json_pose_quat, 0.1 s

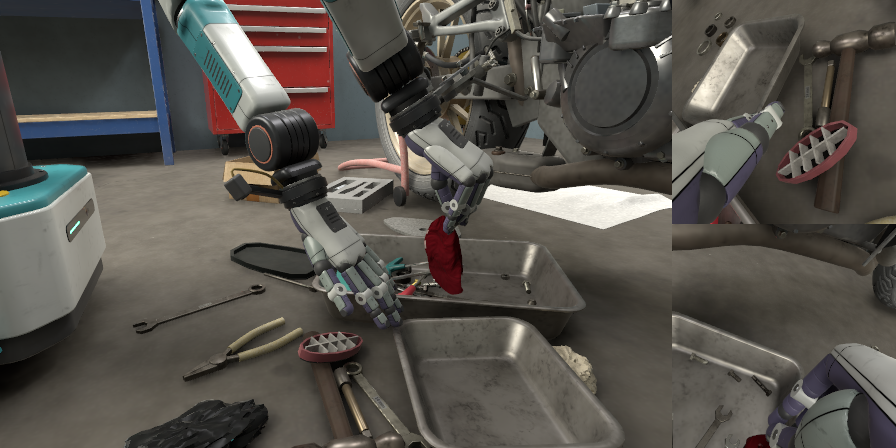R 609 -179 155, 5 21 -98, 69 -71 -12, 0, tips 17 50 121, 21 59 122, 4 46 123, -13 48 120, -28 50 106. L 422 -162 54, -14 18 -97, -62 75 23, 26, tips 55 -104 74, 27 -141 91, 4 -149 96, -18 -141 93, -40 -120 81. Camera 282 -639 320, 31 90 -30, 94 -33 -2
{"right": {"position": [0.609, -0.179, 0.155], "rotation": [0.090, -0.923, -0.368, -0.064], "gripper": 0.000, "thumb": [0.017, 0.050, 0.121], "index": [0.021, 0.059, 0.122], "middle": [0.004, 0.046, 0.123], "ring": [-0.013, 0.048, 0.120], "little": [-0.028, 0.050, 0.106]}, "left": {"position": [0.422, -0.162, 0.054], "rotation": [0.038, 0.334, -0.936, -0.107], "gripper": 0.026, "thumb": [0.055, -0.104, 0.074], "index": [0.027, -0.141, 0.091], "middle": [0.004, -0.149, 0.096], "ring": [-0.018, -0.141, 0.093], "little": [-0.040, -0.120, 0.081]}}

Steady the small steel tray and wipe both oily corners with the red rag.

{"right": {"thumb": [0.017, 0.062, 0.115], "index": [0.021, 0.053, 0.121], "middle": [0.005, 0.042, 0.120], "little": [-0.028, 0.050, 0.107]}, "left": {"position": [0.421, -0.161, 0.054], "rotation": [0.039, 0.334, -0.935, -0.110], "gripper": 0.025, "middle": [0.004, -0.146, 0.100], "ring": [-0.017, -0.141, 0.093]}}
